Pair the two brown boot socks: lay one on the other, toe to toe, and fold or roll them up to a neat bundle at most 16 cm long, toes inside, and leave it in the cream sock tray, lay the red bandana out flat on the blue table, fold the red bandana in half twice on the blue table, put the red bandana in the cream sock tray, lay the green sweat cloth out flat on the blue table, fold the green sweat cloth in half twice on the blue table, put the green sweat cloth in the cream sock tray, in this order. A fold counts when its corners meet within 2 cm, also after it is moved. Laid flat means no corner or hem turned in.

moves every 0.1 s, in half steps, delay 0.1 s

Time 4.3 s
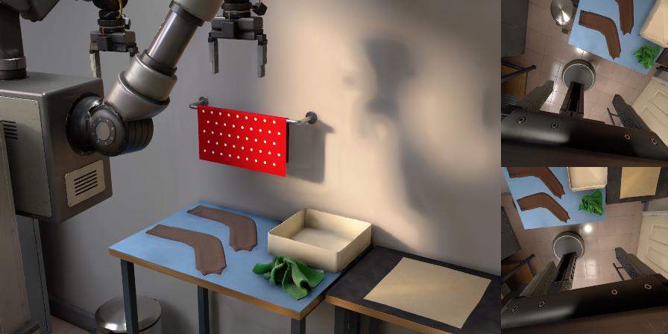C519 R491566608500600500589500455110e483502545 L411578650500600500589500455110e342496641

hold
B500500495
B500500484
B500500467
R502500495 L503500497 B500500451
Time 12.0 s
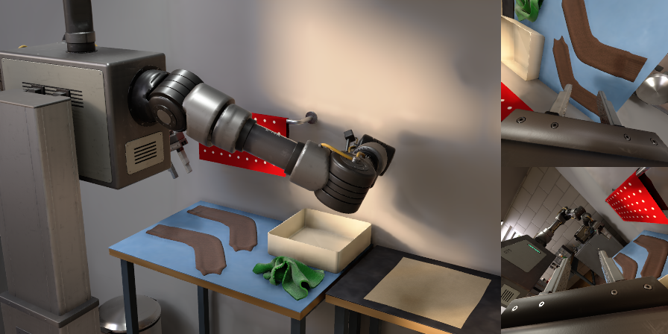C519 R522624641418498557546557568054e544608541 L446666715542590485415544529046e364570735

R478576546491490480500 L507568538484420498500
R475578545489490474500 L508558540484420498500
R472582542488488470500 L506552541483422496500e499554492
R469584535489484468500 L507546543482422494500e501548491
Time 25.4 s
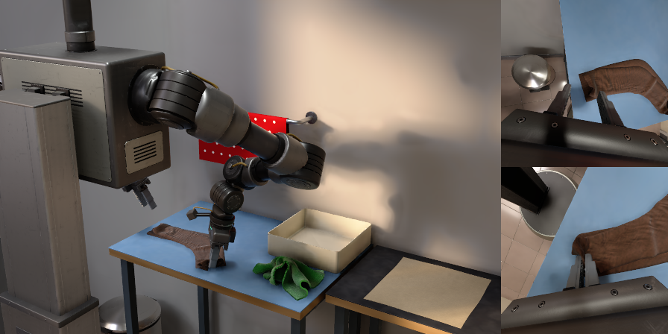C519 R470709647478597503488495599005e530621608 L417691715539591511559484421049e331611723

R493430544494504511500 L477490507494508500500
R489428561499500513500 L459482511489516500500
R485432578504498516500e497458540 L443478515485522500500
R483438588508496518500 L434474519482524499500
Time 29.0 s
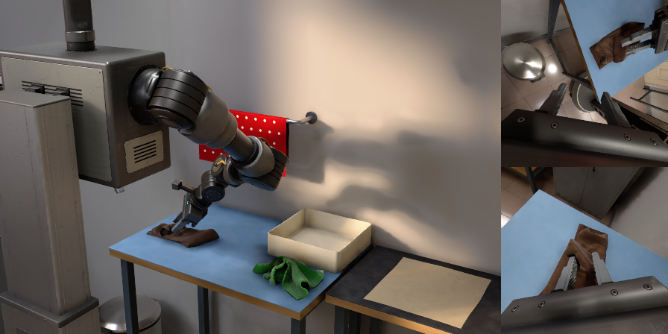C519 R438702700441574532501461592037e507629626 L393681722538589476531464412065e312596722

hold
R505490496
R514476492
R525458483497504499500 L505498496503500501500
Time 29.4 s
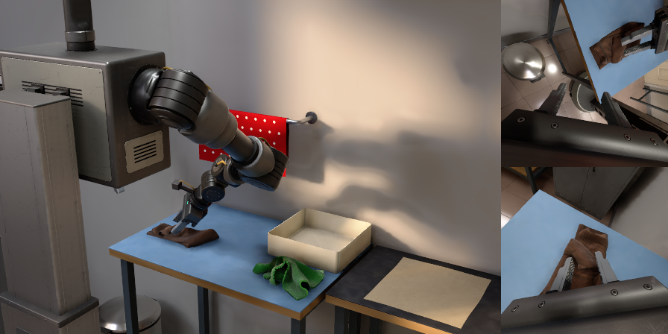C519 R438702699441574532501460592040e508629625 L393681722538589476531464412065e312596722

R531446472493508499500e552472480 L512498488503498501500
R535444459487514499500 L526498478503496503500
R533450449478522499500 L541500468505494502500e528508510
R528460443471528497500 L552500463508492503500
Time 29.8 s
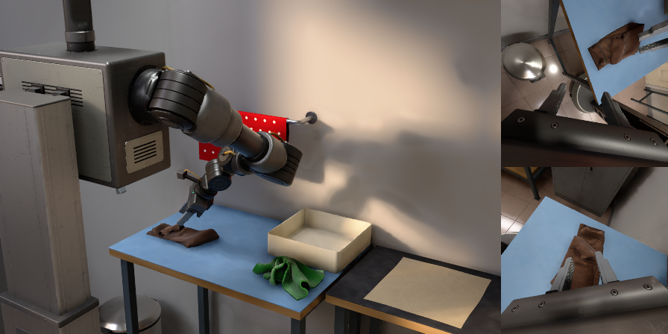C519 R444692694444576532506465593040e517624621 L395681720537590478533465412065e313597722

R524464444468530496500 L555500460508492503500
R522468443468530496500 L554500458508492503500
R524470442470530495500 L554500458508492503500
R532474441472532496500 L561508455510496504500
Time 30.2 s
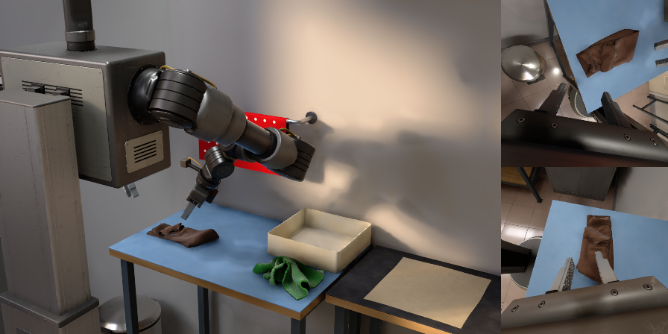C519 R450683682452584526526485595040e524620618 L406681712536592485539471412065e322601725

R544480440476536499500 L574518449516502506500
R560490440482538499500 L583528445521510509500
R571500442490538498500 L590536445524518510500e645536500
R574506445495536498500 L590542447525524509500e648534486
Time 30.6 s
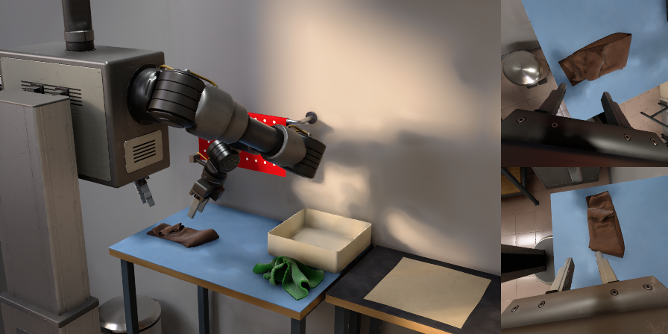C519 R459679670460589524550499587040e531617611 L421685701532595495539482409065e343608727

R575506447497536497500 L590544445527524508500e648536470
R572506450498536496500 L584542447525522509500e641534458
R569506452498534496500 L580540449525522507500e632528449
R559504460497528499500 L567534459522518506500e607520451
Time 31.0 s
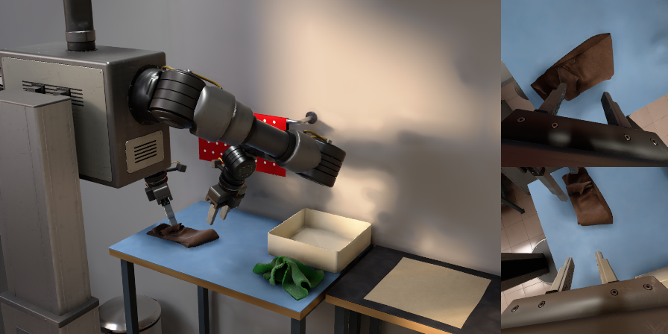C519 R474680658469590531571500571040e539616594 L440694690526596508523502403065e373616721

R541504470497520499500 L548524469515514505500
R525502483499512498500 L529514481508508503500
R507500495 L510506494
L500502500502500499500
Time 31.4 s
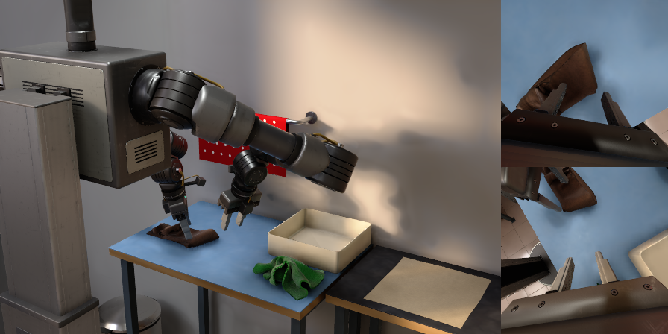C519 R484681652475591534581500558040e543614583 L451699683524596516513514402065e390619713

hold
R500500500
L503500501500496500500
L508504503500490500500
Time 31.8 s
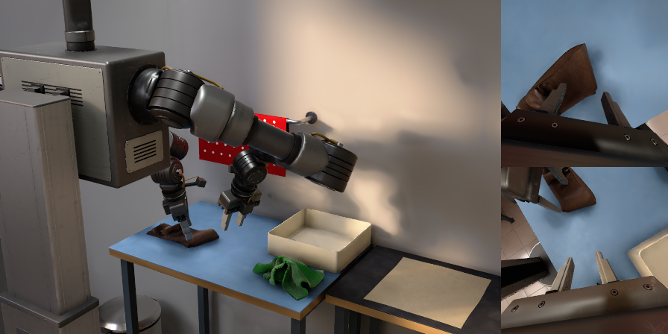C519 R484681652475591534581500558040e543614583 L451700683524596517513515402065e391619713

L513506505500484500500
L514508507500478500500
L516508508500474500500e525498487
L516508508500474500500e530488489
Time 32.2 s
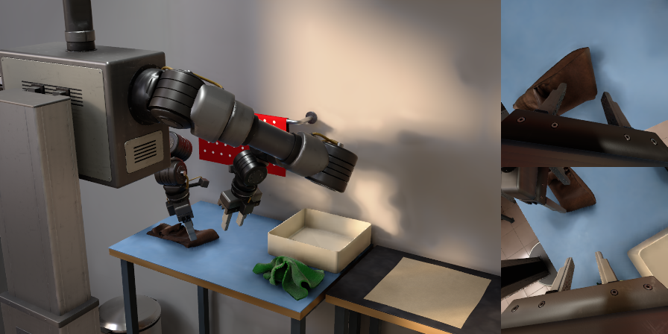C519 R484681652475591534581500558040e543614583 L454701684522596520523514404065e394620711

L518508507500474500500e532486489
L518508507500474500500e526498485
L518512507500476500500e521506483
L515518509500478500500e516510482
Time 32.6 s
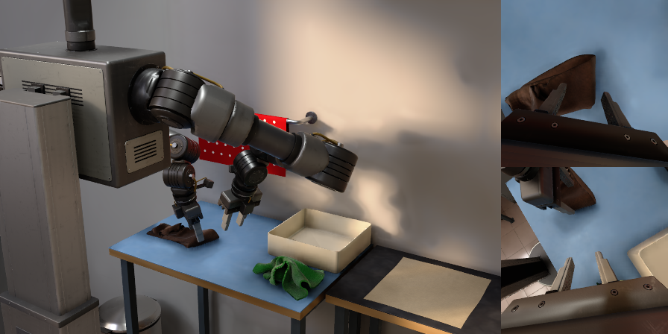C519 R484681652475591534581500558040e543614583 L457703686518596523541514410065e400618708

L511526506500482500500e512512482
L506532504
L502526499
L500512500
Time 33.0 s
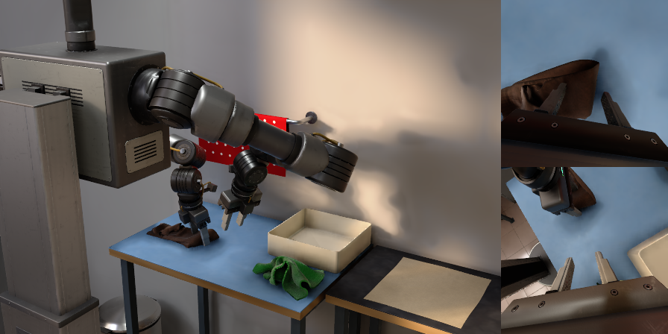C519 R484681652475591534581500558040e543614583 L460708687515596525552514416065e402621704

hold
hold
L500504500500500500500
L495504504500500500460
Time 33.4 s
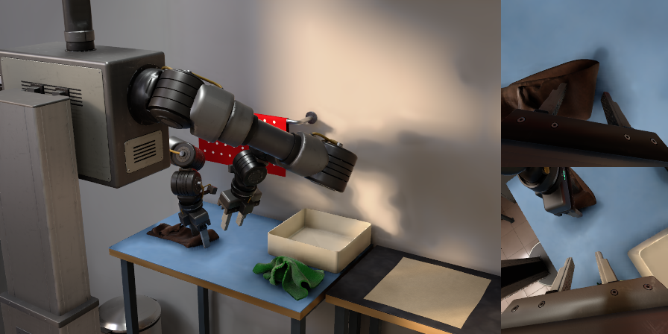C519 R484681652475591534581500558040e543614583 L460709687515596525552514416065e402621704

L491502515500500500460
L484500524503500501460
L483498527502500499460
L488498518500500500490
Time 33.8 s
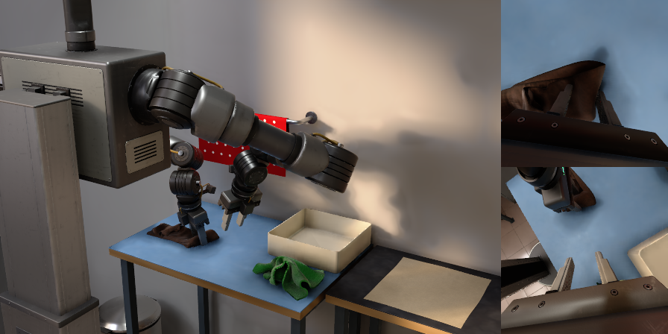C519 R484681652475591534581500558040e543614583 L458709690515596525552514416037e400621706

L495498509500500500490
L499500503500500500493
L500500500500500500490
L500500500500500500490
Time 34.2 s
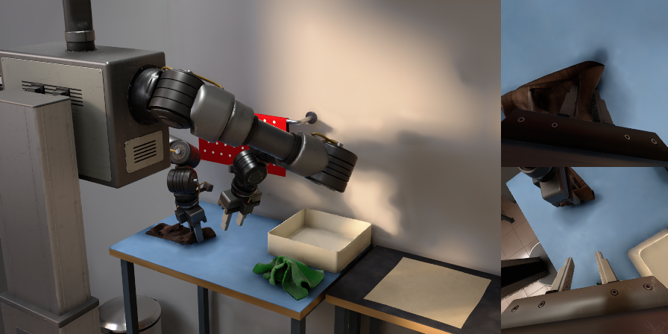C519 R484681652475591534581500558040e543614583 L457709692515596525552514416019e398621707

L500500500500500500495
L500500500500500500491
L499500498500500500495
hold
